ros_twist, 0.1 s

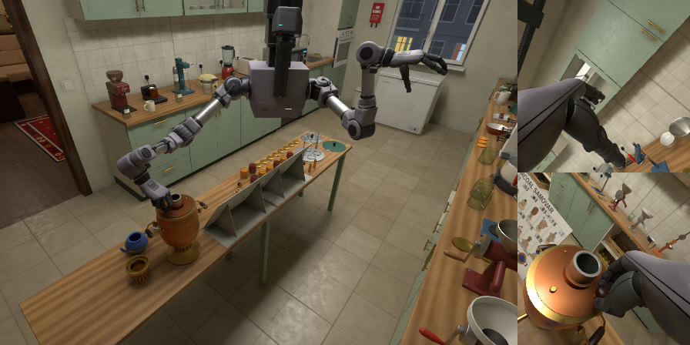R 500 -534 331, 1 0 -100, 40 92 0, 21, tips 15 31 124, 22 67 126, 5 68 125, -11 40 66, -27 38 60. L 512 433 867, 27 67 -69, -50 -51 -70, 96, tips 15 12 123, 26 -105 124, 5 -106 125, -16 -106 122, -40 -102 103. Base. Camera 1431 -247 1117, -83 10 -55, 10 99 4

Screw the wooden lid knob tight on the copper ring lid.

right_twist: {linear: {x: 0.000, y: 0.002, z: 0.004}, angular: {x: 0.00, y: -0.01, z: -1.72}}
right_gripper: {position: 0.005}
right_thumb: {thumb_x: 0.000, thumb_y: 0.000, thumb_z: 0.000}
right_index: {index_x: 0.003, index_y: -0.010, index_z: -0.009}
right_middle: {middle_x: 0.000, middle_y: 0.000, middle_z: 0.000}
right_ring: {ring_x: 0.000, ring_y: 0.000, ring_z: 0.000}
right_little: {little_x: 0.000, little_y: 0.000, little_z: 0.000}
left_twist: {linear: {x: 0.000, y: 0.000, z: 0.000}, angular: {x: 0.00, y: 0.00, z: 0.00}}
left_gripper: {position: 0.096}
left_thumb: {thumb_x: 0.000, thumb_y: 0.000, thumb_z: 0.000}
left_index: {index_x: 0.000, index_y: 0.000, index_z: 0.000}
left_middle: {middle_x: 0.000, middle_y: 0.000, middle_z: 0.000}
left_ring: {ring_x: 0.000, ring_y: 0.000, ring_z: 0.000}
left_little: {little_x: 0.000, little_y: 0.000, little_z: 0.000}
cmd_vel: {linear: {x: 0.000, y: 0.000}, angular: {z: 0.00}}
